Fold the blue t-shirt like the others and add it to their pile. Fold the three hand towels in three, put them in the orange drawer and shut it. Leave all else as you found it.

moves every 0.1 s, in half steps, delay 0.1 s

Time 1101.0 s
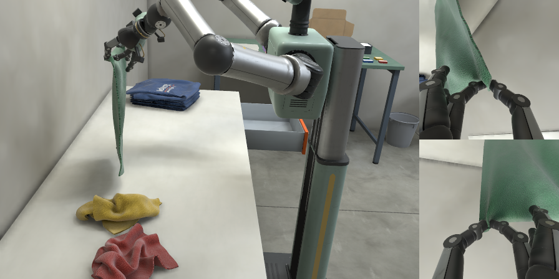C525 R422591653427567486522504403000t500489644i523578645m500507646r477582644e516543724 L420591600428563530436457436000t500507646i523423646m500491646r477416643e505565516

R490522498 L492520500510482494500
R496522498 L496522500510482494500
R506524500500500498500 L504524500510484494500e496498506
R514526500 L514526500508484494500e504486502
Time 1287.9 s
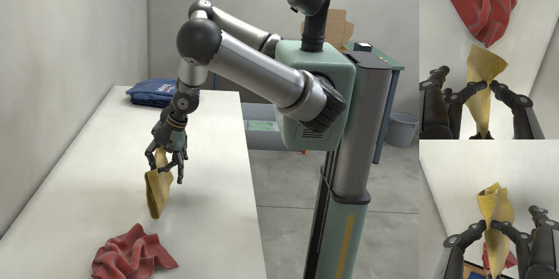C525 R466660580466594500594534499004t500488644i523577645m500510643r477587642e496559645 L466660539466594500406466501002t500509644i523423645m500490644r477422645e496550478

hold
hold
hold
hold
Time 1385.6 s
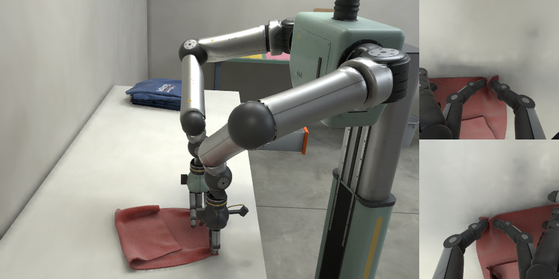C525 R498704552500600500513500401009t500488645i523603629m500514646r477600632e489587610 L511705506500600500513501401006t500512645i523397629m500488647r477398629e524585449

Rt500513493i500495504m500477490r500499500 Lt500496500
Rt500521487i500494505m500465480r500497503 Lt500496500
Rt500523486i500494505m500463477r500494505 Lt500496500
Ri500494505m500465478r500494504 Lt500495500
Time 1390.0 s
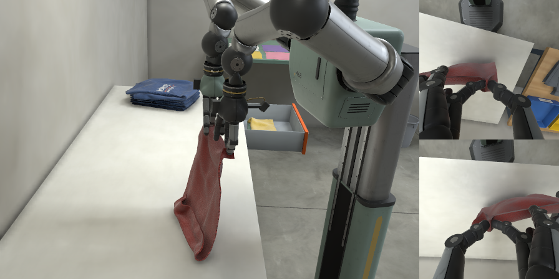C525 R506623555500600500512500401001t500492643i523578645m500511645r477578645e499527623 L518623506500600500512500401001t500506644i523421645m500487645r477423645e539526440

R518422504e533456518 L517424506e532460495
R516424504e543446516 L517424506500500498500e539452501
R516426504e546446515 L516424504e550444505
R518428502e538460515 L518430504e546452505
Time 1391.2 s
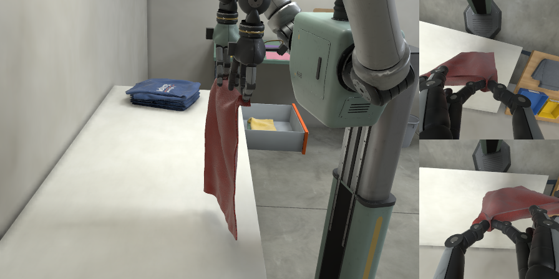C525 R513588556500600500512500401001t500492643i523578645m500511645r477578645e520504631 L525588508500600500512500401001t500506644i523421645m500487645r477423645e560504441

hold
hold
hold
hold
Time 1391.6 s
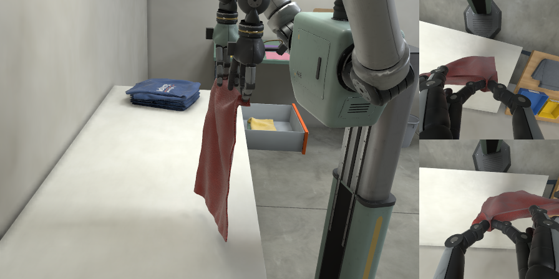C525 R513589556500600500512500401001t500492643i523578645m500511645r477578645e520504631 L525588508500600500512500401001t500506644i523421645m500487645r477423645e560504441

L506498501
hold
hold
hold
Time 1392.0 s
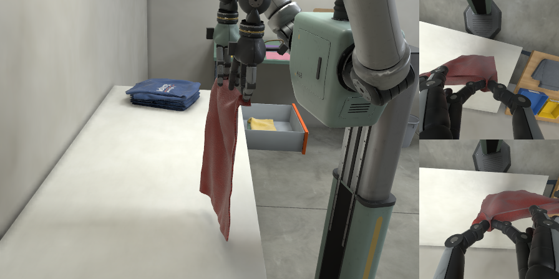C525 R513588556500600500512500401001t500492643i523578645m500511645r477578645e520504631 L525588508500600500512500401001t500506644i523421645m500487645r477423645e560504441

hold
hold
hold
hold
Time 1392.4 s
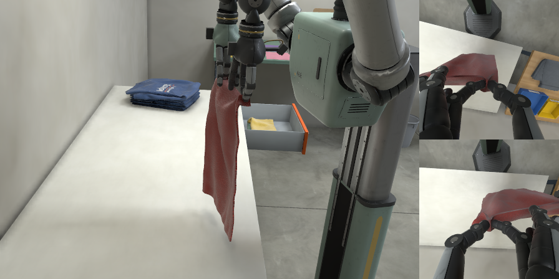C525 R513588556500600500512500401001t500492643i523578645m500511645r477578645e520504631 L525588508500600500512500401001t500506644i523421645m500487645r477423645e560504441

hold
hold
hold
hold
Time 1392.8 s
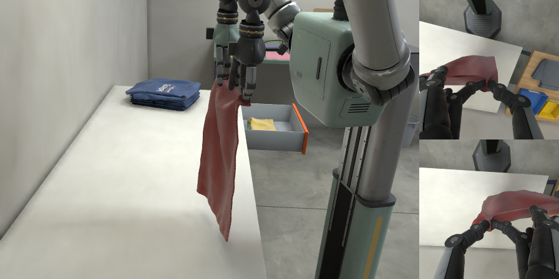C525 R513588556500600500512500401001t500492643i523578645m500511645r477578645e520504631 L525588508500600500512500401001t500506644i523421645m500487645r477423645e560504441

hold
hold
hold
hold
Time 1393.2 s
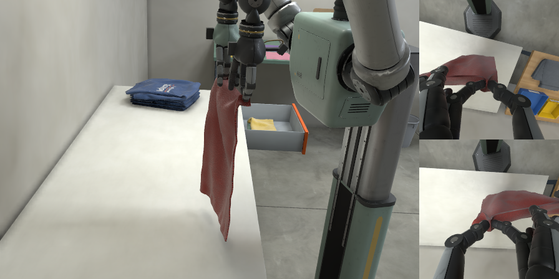C525 R513588556500600500512500401001t500492643i523578645m500511645r477578645e520504631 L525588508500600500512500401001t500506644i523421645m500487645r477423645e560504441

hold
hold
hold
hold
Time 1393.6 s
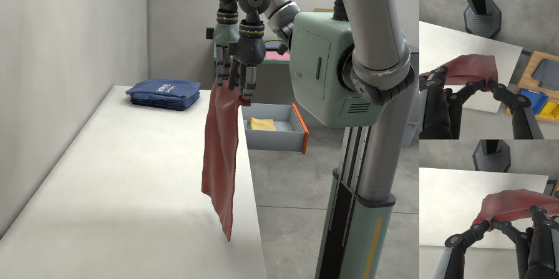C525 R513588556500600500512500401001t500492643i523578645m500511645r477578645e520504631 L525588508500600500512500401001t500506644i523421645m500487645r477423645e560504441

hold
hold
hold
hold
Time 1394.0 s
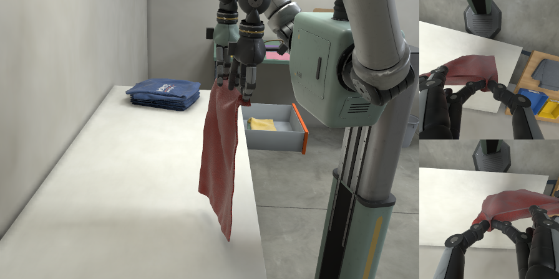C525 R513588556500600500512500401001t500492643i523578645m500511645r477578645e520504631 L525588508500600500512500401001t500506644i523421645m500487645r477423645e560504441

hold
R501506496 L503508497
R500516492 L502518492
R496528489 L497528487
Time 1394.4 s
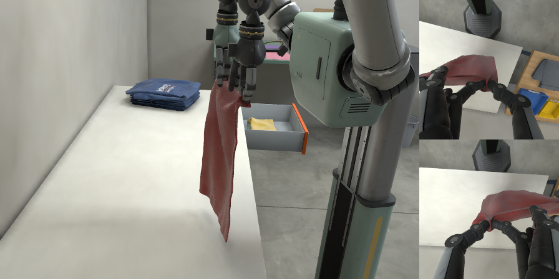C525 R513590556500600500512500401001t500492643i523578645m500511645r477578645e520504631 L525590508500600500512500401001t500506644i523421645m500487645r477423645e560504441

R493538486 L491536486
R486542489 L484542488
R479544491 L479544491
R475544494e477518484 L475544492e474518504
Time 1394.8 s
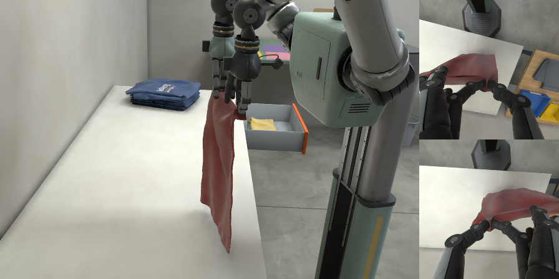C525 R510598553500600500512500401001t500492643i523578645m500511645r477578645e515507627 L522598505500600500512500401001t500506644i523421645m500487645r477423645e557508439

R470544495e477518484 L473542494
R468540495e477520484 L471540493
R469540493e475520482 L469538493
R467538492 L467538490
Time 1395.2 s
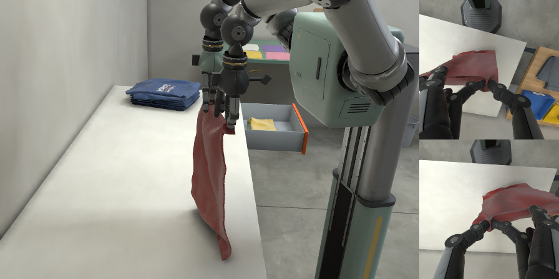C525 R503607551500600500512500401001t500492643i523578645m500511645r477578645e510511623 L516607504501600500512500401001t500506644i523421645m500487645r477423645e551512440

R465536492 L465536490
R463536491 L463536491
R465536492 L465536492
R465536492 L465536492
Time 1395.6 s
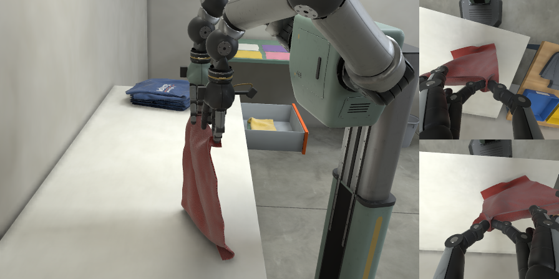C525 R494617549500600500512500401001t500492643i523578645m500511645r477578645e503517618 L506617501501600500512500401001t500506644i523421645m500487645r477423645e544518441

R467536492 L465536492
R465538492 L465536490
R465536492e485520478 L467536490
R468534495 L469532493
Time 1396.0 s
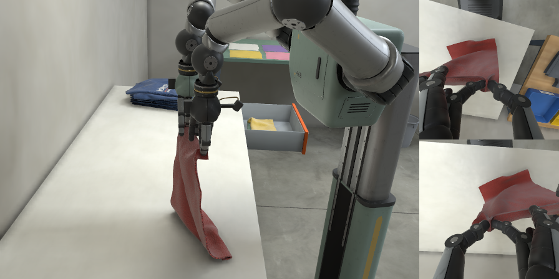C525 R487624547500600500512500401001t500492643i523578645m500511645r477578645e500521615 L499624500500600500512500401001t500506644i523421645m500487645r477423645e540522442

R473530494 L473530492e480516514
R479522495 L479522495
R486514497 L486514497
L494506499
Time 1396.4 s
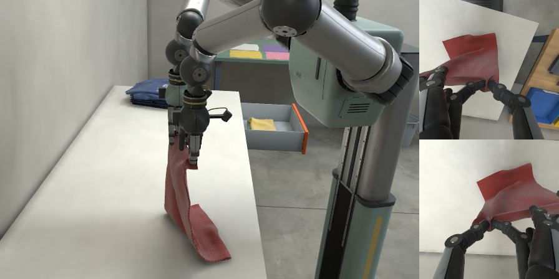C525 R481630546500600500512500401001t500492643i523578645m500511645r477578645e498525612 L493630498500600500512500401001t500506644i523421645m500487645r477423645e536526445

R502500500
hold
hold
hold
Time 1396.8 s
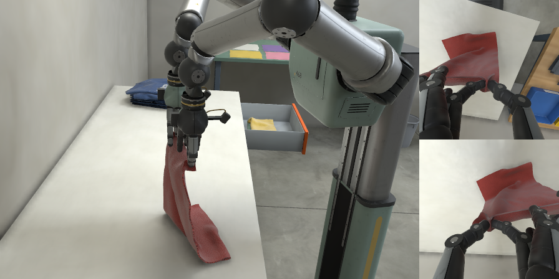C525 R480631546500600500512500401001t500492643i523578645m500511645r477578645e497525611 L492631498500600500512500401001t500506644i523421645m500487645r477423645e535526445

hold
hold
hold
hold
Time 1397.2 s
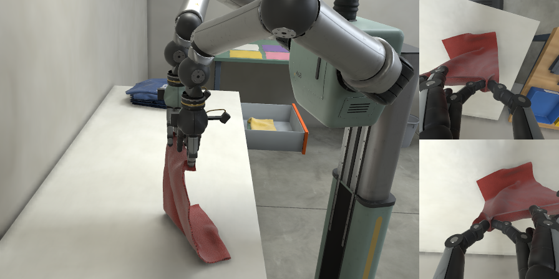C525 R480631546500600500512500401001t500492643i523578645m500511645r477578645e497525611 L492631498500600500512500401001t500506644i523421645m500487645r477423645e535526445

hold
hold
hold
hold
hold
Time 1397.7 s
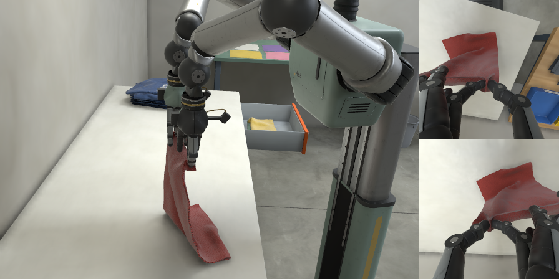C525 R480631546500600500512500401001t500492643i523578645m500511645r477578645e497525611 L492631498500600500512500401001t500506644i523421645m500487645r477423645e535526445

hold
R496504499 L499504498
R487510495500498502500 L491512496500498500500
R478518491500496502500 L483520492500496502500
R472524489500496502500 L478528491498496501500
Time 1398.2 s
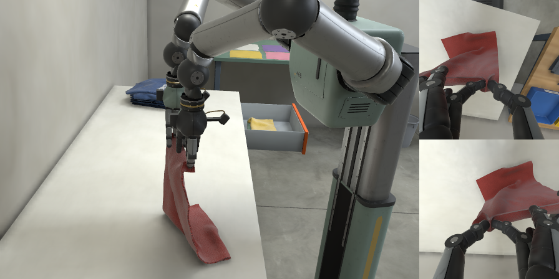C525 R479632545500600500513500401001t500492643i523578645m500511645r477578645e497526610 L491632498500600500513500401001t500506644i523421645m500487645r477423645e535527445

R464530488500496502500 L472534487498494501500
R458534486500494502500 L466538486499494504500
R458536484499494504500 L465540484499494504500
R458538484499494504500e490524465 L465540484499492504500
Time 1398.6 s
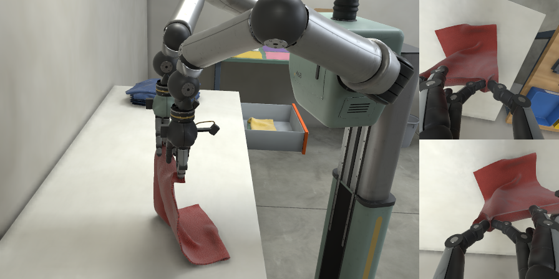C525 R471639543499600500516500401001t500492643i523578645m500511645r477578645e494531605 L485639495499600500517500401001t500506644i523421645m500487645r477423645e531532446

R458538484499494504500e487532466 L464540486499494504500
R458538484499494504500e483550478 L464540486499496504500
R460540487499496506500 L462540485499498506500
R460542487496498507500 L462538487498500508500
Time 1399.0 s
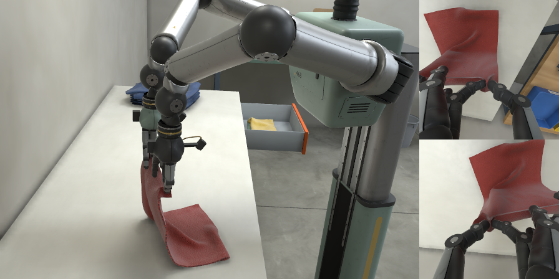C525 R461647539497600499521500402001t500492643i523578645m500511645r477578645e491539599 L476649492497600499521500402001t500506644i523421645m500487645r477423645e527539448

R460542487496500507500 L464538486497500505500e482546508
R462542487499500506500e488556479 L464538486497500505500
R462542487499500506500 L462540485499500506500
R462544487499500506500 L462540485499500506500
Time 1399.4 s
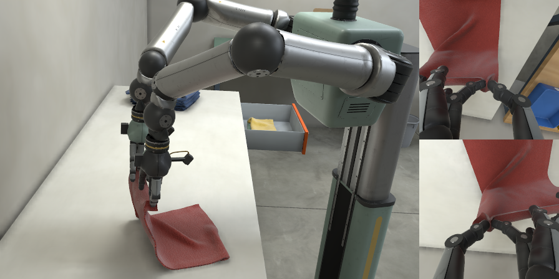C525 R451658535493600497522499402001t500492643i523578645m500511645r477578645e488551594 L466659489492600497521499402001t500506644i523421645m500487645r477423645e523549451

R460540487498500508500 L464538486497500505500
R464540488e498552475 L466536486497500505500
R467536490497500505500e499554479 L470532489499500506500
R473530492 L476528490e492542506
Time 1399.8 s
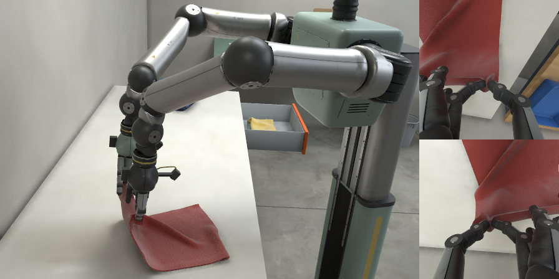C525 R442668532489599496521499402001t500492643i523578645m500511645r477578645e488561589 L458668486489599496521498402001t500506644i523421645m500487645r477423645e520556455

R481520494499500504500 L481520494499500504500e495538505
R489516495 L491516494
L495504497
R500498502
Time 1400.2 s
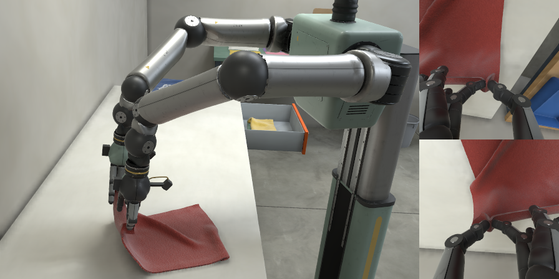C525 R438672531487599496521498402001t500492643i523578645m500511645r477578645e488565586 L454672484487599496521499402001t500506644i523421645m500487645r477423645e519561455

hold
hold
hold
hold
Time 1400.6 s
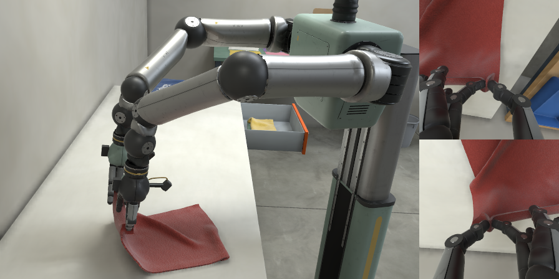C525 R437672530487599496521498402001t500492643i523578645m500511645r477578645e488565586 L454672484487599496521499402001t500506644i523421645m500487645r477423645e519561455

hold
L504498501 B502500500
B510500500
B520501500
B529501500
B536501500
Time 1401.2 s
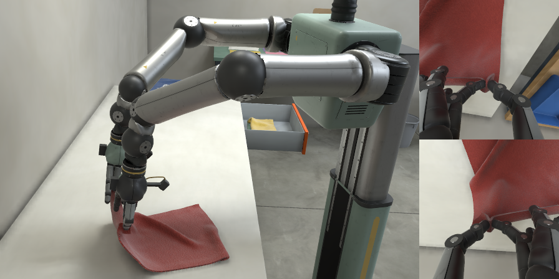C525 R434671530487599495521498402001t500492643i523578645m500511645r477578645e484565585 L451671484486599496521499402001t500506644i523421645m500487645r477423645e515561454

B541501501
B543501501
B541501500
B537501500
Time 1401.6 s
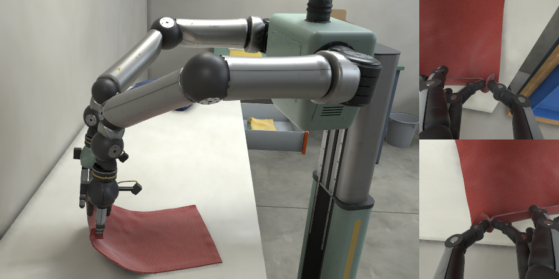C525 R416673525487599496522498402001t500492643i523578645m500511645r477578645e468565580 L433673479487599496521499402001t500506644i523421645m500487645r477423645e499561450

B529501500
B520501500
B510500500
hold
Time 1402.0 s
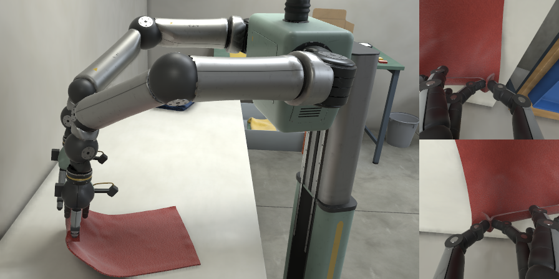C525 R404673521487599496521498402001t500492643i523578645m500511645r477578645e455564577 L420673475487599496521499402001t500506644i523421645m500487645r477423645e487561446

hold
hold
hold
hold
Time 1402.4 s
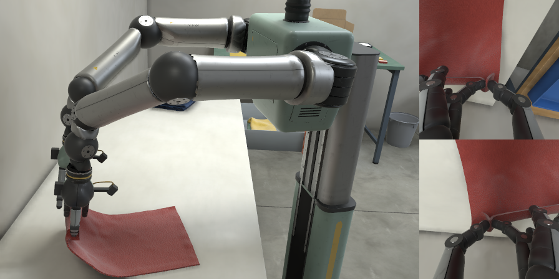C525 R404672522487599495522498402001t500492643i523578645m500511645r477578645e454565577 L421672476487599496521499402001t500506644i523421645m500487645r477423645e486561446

hold
hold
hold
hold
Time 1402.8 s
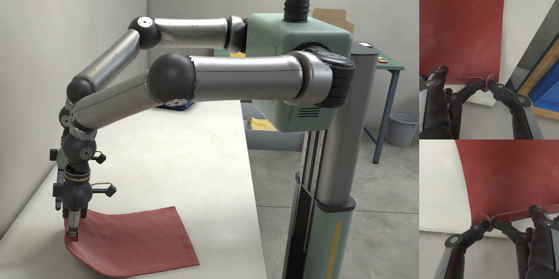C525 R403673521487599496522498402001t500492643i523578645m500511645r477578645e454565577 L420672475487599496521499402001t500506644i523421645m500487645r477423645e486561446

hold
R509498504 L509500504
R521500509500502500500 L519500508500502500500
R532500514 L530502513500504500500
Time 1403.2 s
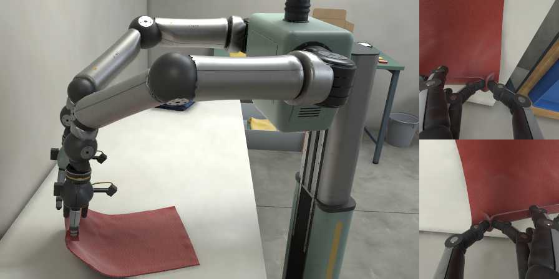C525 R404672522487599496522498402001t500492643i523578645m500511645r477578645e454565578 L421672476487599496521499402001t500506644i523421645m500487645r477423645e486561446

R541502518500504498500 L538504515500504498500e501496496
R546508521 L543510518
R547514519501502496500 L543516518501502496500
R547522519501502494500 L545526517501502494500
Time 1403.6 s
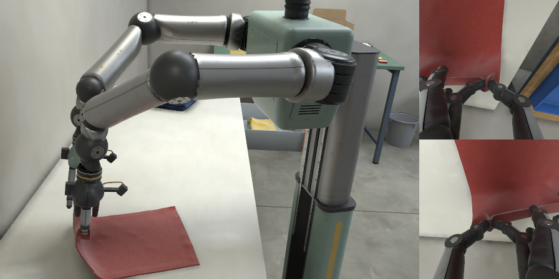C525 R412673525488599496519498402001t500492643i523578645m500511645r477578645e453563583 L428673479488599496519499402001t500506644i523421645m500487645r477423645e487559444

R541524516 L540528513
R542532514503500495500 L540532511501500494500
R542536514503500495500 L540534511501500494500
R542538514501500494500e499522498 L538534511501500494500
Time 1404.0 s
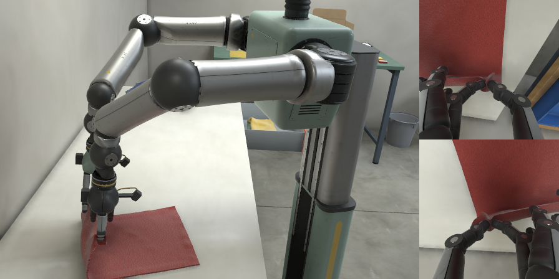C525 R421679528491600497518499402001t500492643i523578645m500511645r477578645e453566587 L437680482492600497518499402001t500506644i523421645m500487645r477423645e487563442

R542538514501500494500 L538536513501500494500
R538536515501500494500 L536534513501500494500
R538536515501500494500 L536536513501500494500
R534534512501500494500 L532532512501500496500
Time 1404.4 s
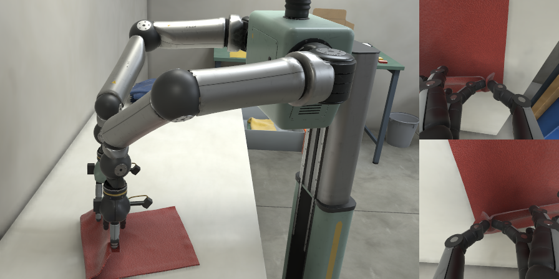C525 R430688531496600498518499402001t500492643i523578645m500511645r477578645e453570588 L445688484496600499518499402001t500506644i523421645m500487645r477423645e487569442

R530530511 L531530509501500496500e505536497
R523524507503500497500 L523522507503500497500
R517516506 L518516504
R510508502
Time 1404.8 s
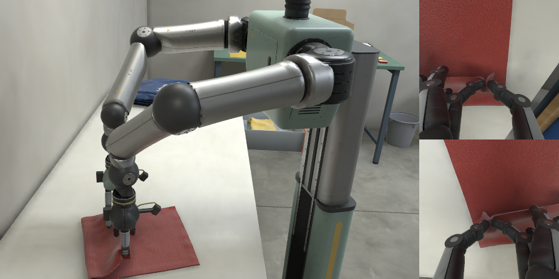C525 R436694533499600500518500402001t500492643i523578645m500511645r477578645e453575589 L450694487499600500518500402001t500506644i523421645m500487645r477423645e488575441

L504502501
R501498502
hold
hold
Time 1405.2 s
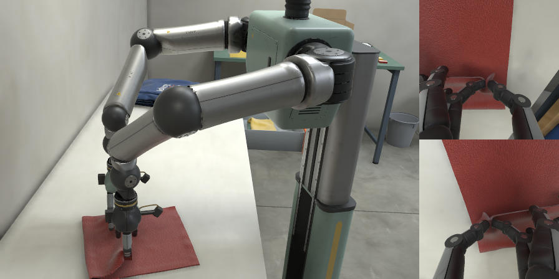C525 R437696533500600500518500402001t500492643i523578645m500511645r477578645e453576588 L451696487499600500518500402001t500506644i523421645m500487645r477423645e488576441

hold
hold
L500496500
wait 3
R506502501 L506504499
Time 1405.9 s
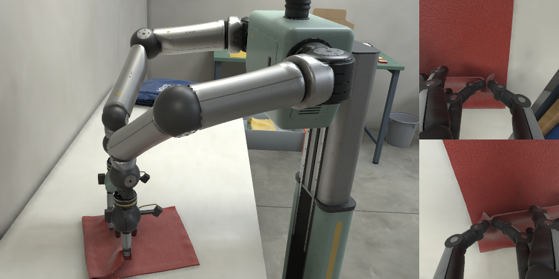C525 R437696534500600500518500402001t500492643i523578645m500511645r477578645e453576588 L451695487499600500518500402001t500506644i523421645m500487645r477423645e488575441

R508508502 L508510502
R511514505 L512514503
R511516505 L512514503
R513516505 L514516503
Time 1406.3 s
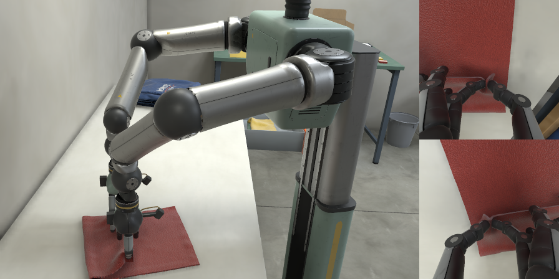C525 R438698534500600500518500402001t500492643i523578645m500511645r477578645e454578589 L453698487499600500518500402001t500506644i523421645m500487645r477423645e488577442

R513516505 L514516503
R511514505e503522505 L512514503
R507510504500498500500e503524507 L508510502e501518504
R505506503 L506506501e501516502
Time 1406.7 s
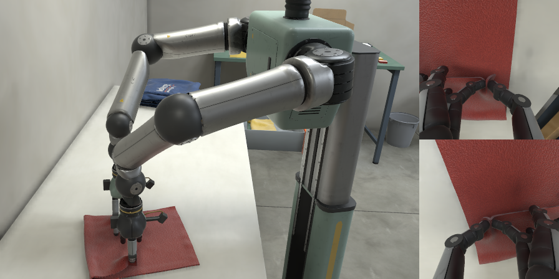C525 R440701534500600500518500402001t500492643i523578645m500511645r477578645e454580589 L455701488499600500518500402001t500506644i523421645m500487645r477423645e489579442

R503500503500500500500 Le502510500
R502498500
L502498500
hold
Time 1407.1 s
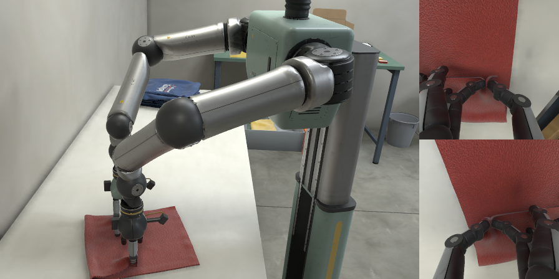C525 R441702535500600500519500402001t500492643i523578645m500511645r477578645e454582590 L455702488499600500518500402001t500506644i523421645m500487645r477423645e489581441

Rm500466479 Lt500477486m500537478
R501498504t500512493i500506497m500476487r500506497 L502498499t500487492i500494497m500527486r500493497
R501498506t500494500i500514492m500498498r500516490 L503498495t500507499i500484490m500505497r500486492
R500500508t500481502i500523485m500514502r500518489 L504498493t500521501i500483489m500488501r500481489
R500500508t500478502m500517502 L504498493t500523501i500487491m500484501
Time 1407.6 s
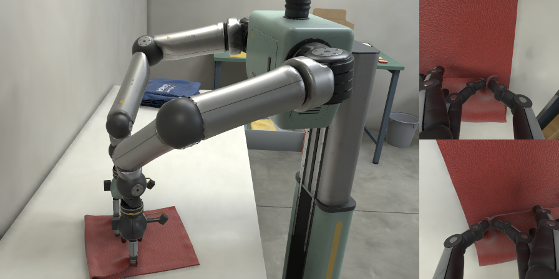C525 R440702535500600500519500402004t500490643i523586641m500512645r477586641e454582590 L455702487499600500518501402003t500509644i523412640m500487645r477414641e489581441

R501498506t500481502m500518502r500510493 L504498493t500521501i500488491m500482502r500488492
R501498506t500490501i500506495m500508501r500508494 L505500495t500511501m500491501r500492493
R499500506t500496500r500507495 L505500495t500504500m500498500
R501500506 L503498495
